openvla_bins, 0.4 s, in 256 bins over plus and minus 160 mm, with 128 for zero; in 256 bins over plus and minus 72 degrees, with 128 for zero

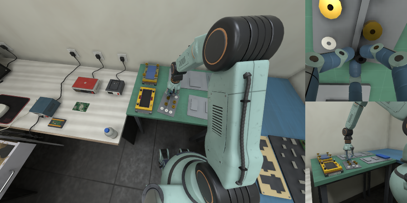R 144 -61 779, 0 49 87, -79 -54 30, 12, tips 0 -11 146, 13 7 146, -14 6 147. Base. Camera 1502, 0 -49 -87

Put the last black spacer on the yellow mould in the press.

104 129 95 128 128 128 1 128 128 128 128 128 128 128 127 127 128 128 128
